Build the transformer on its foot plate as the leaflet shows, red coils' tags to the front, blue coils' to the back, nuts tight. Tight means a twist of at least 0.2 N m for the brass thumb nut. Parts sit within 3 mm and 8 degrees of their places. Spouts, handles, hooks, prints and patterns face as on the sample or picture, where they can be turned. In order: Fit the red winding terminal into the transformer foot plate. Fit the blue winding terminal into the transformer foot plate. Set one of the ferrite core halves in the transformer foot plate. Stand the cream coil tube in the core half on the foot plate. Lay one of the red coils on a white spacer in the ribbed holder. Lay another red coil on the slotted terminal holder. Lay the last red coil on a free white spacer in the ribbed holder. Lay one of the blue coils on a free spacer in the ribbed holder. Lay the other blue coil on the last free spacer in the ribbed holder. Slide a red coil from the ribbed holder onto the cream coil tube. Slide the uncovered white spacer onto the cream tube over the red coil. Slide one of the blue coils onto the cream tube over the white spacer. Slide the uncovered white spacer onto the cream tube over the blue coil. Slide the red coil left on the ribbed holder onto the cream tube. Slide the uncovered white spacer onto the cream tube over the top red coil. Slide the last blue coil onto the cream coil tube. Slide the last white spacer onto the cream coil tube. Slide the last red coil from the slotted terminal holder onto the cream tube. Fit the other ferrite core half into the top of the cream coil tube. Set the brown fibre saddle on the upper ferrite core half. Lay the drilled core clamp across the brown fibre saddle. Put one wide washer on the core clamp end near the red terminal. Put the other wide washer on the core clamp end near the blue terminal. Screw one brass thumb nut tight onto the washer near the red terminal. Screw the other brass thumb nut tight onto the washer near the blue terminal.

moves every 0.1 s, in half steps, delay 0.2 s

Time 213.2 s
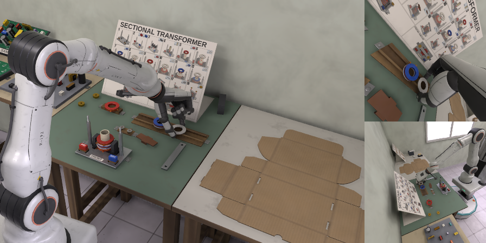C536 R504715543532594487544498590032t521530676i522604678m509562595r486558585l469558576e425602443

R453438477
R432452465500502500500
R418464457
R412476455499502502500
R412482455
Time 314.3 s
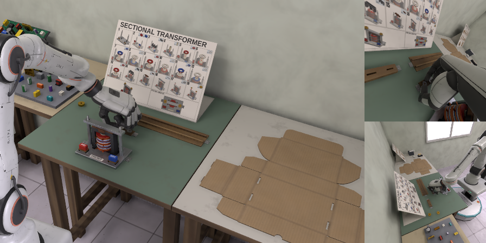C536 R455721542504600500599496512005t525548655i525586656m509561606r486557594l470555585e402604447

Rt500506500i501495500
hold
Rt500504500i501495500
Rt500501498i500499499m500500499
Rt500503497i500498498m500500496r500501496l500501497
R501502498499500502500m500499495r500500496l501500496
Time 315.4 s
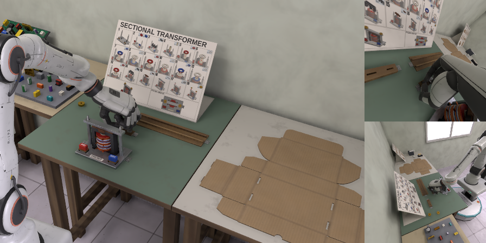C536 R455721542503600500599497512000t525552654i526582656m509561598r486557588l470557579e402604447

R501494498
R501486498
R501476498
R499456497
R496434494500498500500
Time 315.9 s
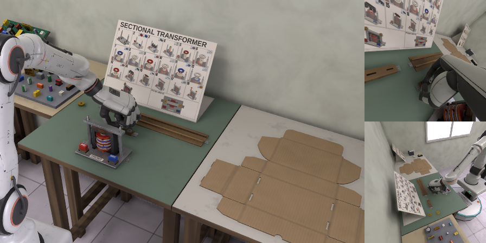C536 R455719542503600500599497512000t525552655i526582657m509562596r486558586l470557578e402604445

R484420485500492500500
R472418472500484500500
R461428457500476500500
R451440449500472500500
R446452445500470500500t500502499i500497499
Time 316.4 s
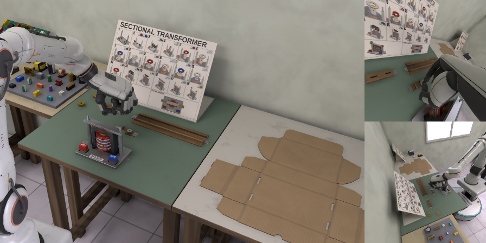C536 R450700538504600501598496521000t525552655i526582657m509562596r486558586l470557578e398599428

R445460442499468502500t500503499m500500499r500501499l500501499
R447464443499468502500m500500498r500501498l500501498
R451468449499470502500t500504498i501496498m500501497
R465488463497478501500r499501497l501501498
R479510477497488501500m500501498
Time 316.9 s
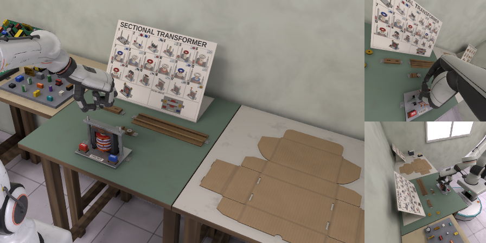C536 R435688523504600503587495548000t525552655i526582657m509562595r486559584l469558577e394600399

R491520490499494504500m500500498l500501498
R497516497t500502499i500497499m500500499
R500510500i500498499m500499502r500500501l501499501
Rm500499503r500500502l501499502
Rm500499503r500500503l501499503
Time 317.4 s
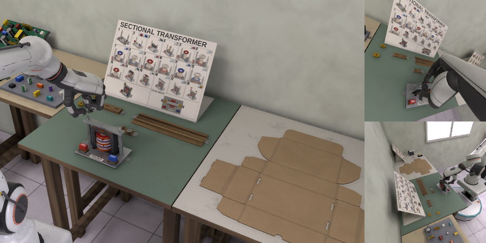C536 R431690519503600502583496556000t524552655i526582657m509563592r485559582l469559574e393601395

Rm500500502l501499502
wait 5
R502500501
hold
hold
hold
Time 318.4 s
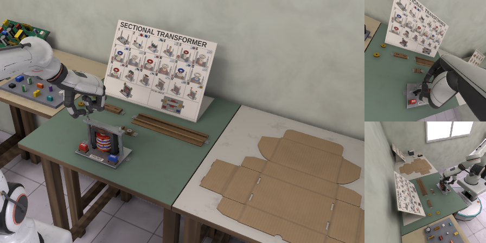C536 R431690519503600502583496556000t524553654i526582657m509562596r486559585l470557577e393601396

R500504500
R499508502
R500510500
R502510501
R502512501
R501516498
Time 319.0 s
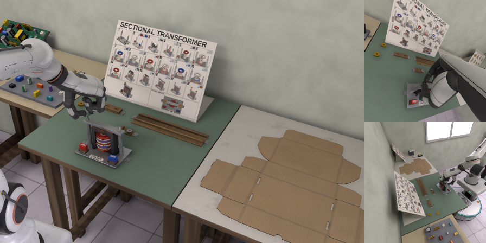C536 R431692519503600502583496556000t524553654i526582657m509562596r486559585l470557577e393601397

R501518498
R500516500
R500508500
hold
hold
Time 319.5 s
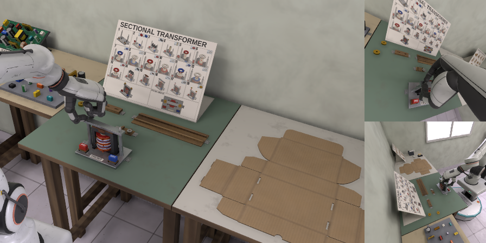C536 R431696519503600502583496556000t524552654i526582657m509562596r486559585l470557577e394601398

hold
hold
Rt500501500i500499499
Rt500499500i500499500
Ri500501500
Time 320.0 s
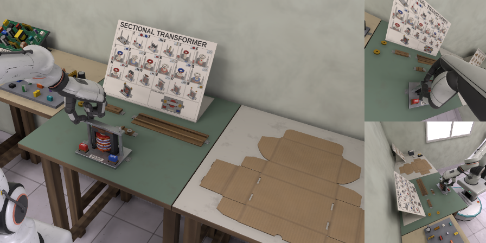C536 R431696519503600502583496556000t524552654i526582657m509562596r486559585l470557577e394601398

Rt500498500i500502500
Rt500497500i499503500
hold
Ri499502500
Ri500502500
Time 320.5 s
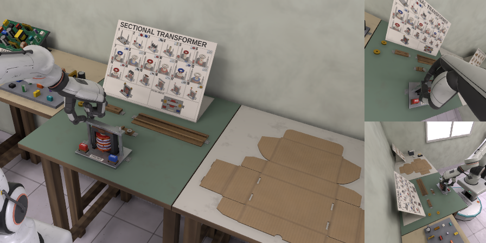C536 R431696519503600502583496556003t524549655i525584656m509562596r486559585l470557577e394601398

Ri500501500
Rm500500503r500499502l500499502
R500490500m500498505r500498504
R500478500i500499500m500499507r500499506l500500502
R503470499m500499505r500499506l501500502
R503472499r500500503l501500502
R500478500m499501503r500500502l500500502
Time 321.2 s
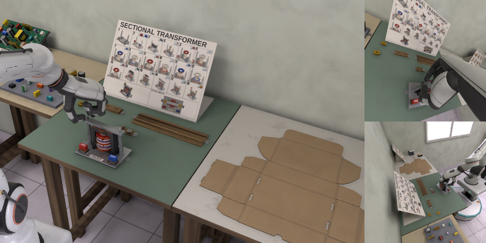C536 R431693519503600502583496556003t524549655i525585657m509561602r486557590l469556580e393601396

R500484500r500500501l500500502
R501492498l500500502
Rr500500501l501500502
R500498500
Rl501499501
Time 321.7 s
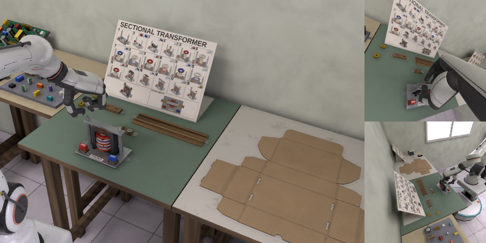C536 R431689519503600502583496556004t524549655i525585657m509561605r486557593l469556583e393601395

hold
R504492501500502500500
R507478503
R521482512500510500500t501499500i500501500
R546502526500522500500
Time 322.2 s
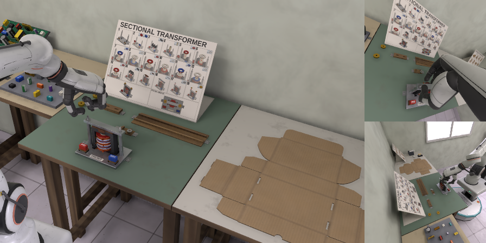C536 R431688520503600502583496556004t524549655i525585657m508561605r486557594l470555584e393601396

R566522541500528500500
R574530546500532500500
R576534547501534498500
R575538544501532498500
R568550539501530498500
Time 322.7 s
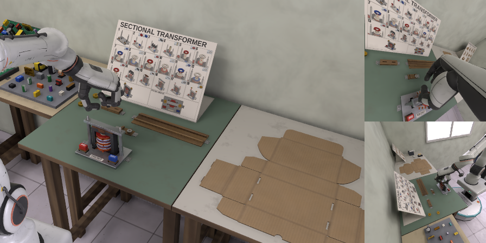C536 R446691529502600501594497535005t525548655i525586657m508562605r486557594l470555584e396599417

R556566533501524498500
R538576523501518496500
R522572511501510496500
R507558503
R501540498
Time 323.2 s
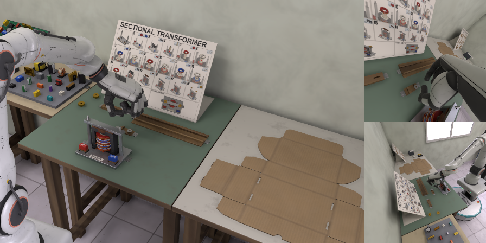C536 R461707538502600500599498513005t525548655i525586657m508562605r486557594l470555584e402602439

R499522497
R499514497
R499508497
hold
hold
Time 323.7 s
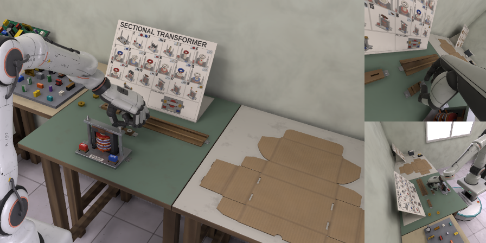C536 R462716538503600500599497512005t525548655i525586657m508562605r486557594l470555584e403603442

hold
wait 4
R500510500
R500520500
R499520497
R499514497
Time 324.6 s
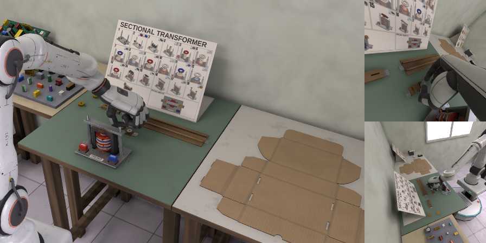C536 R462718538503600500599497513005t525548655i525586657m508562605r486557594l470555584e403603443

R501508498
hold
hold
hold
hold
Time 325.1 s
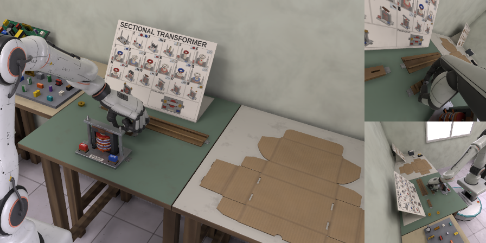C536 R462721538503600500599497512005t525548655i525586657m508562605r486557594l470555584e403603444

hold
R499498497
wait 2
R501498498
hold
Rt500503500i500497500
Rt499505500i500495500
Ri500495500
Rt500504500i501495500
Rt500499499i500499499
Rt501502498i501497498m500500498r500500498l500500499
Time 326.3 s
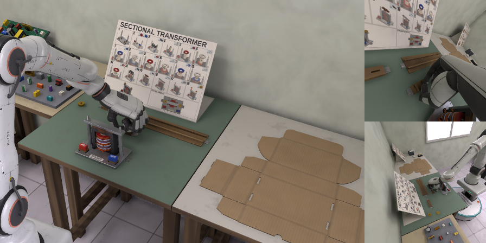C536 R462721538503600501599496512000t524551655i526583657m508562605r486557594l470555584e403603444

Ri500497498m501500495r500500496l501500496
Rt500503499i500496499r500500496
Ri500497499m500500495r500500496l501501496
R501498498m500500496r500500496l501501496
Rt501504499m500500496r500500496
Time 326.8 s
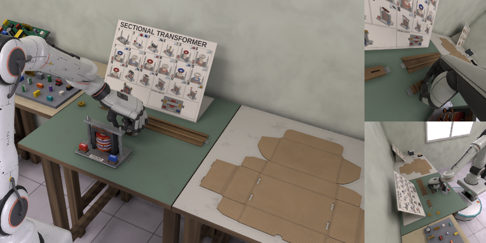C536 R462720538504600501599496512000t524551654i526581656m509562600r486557590l470556580e403603444

R501496498m500500496r500501496l500501497
R501494498m500500496r500501496l500501497
R501484498
R499470497m500501497r499501497l500501498
R498446489500496500500
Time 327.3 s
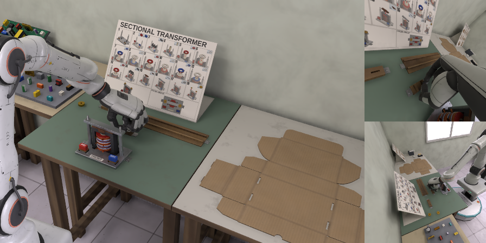C536 R462719538504600501599496512000t525551655i526581656m509562593r486558584l470557575e403603443

R498426478500492500500i501497499r499502499
R498420454500482500500
R496426434500474500500
R494434421500468500500
R494440416499464502500
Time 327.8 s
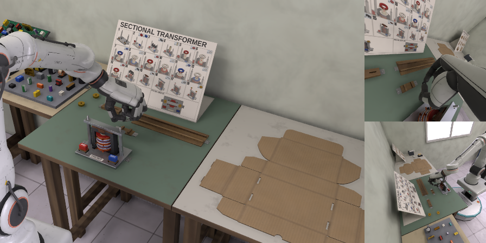C536 R461701528504600501597496525000t525551655i526581657m509563592r485559582l469558574e398599424

R495444414499464502500
R494450421500468500500
R495472442500476500500
R497496463497486501500
R500512483497494501500
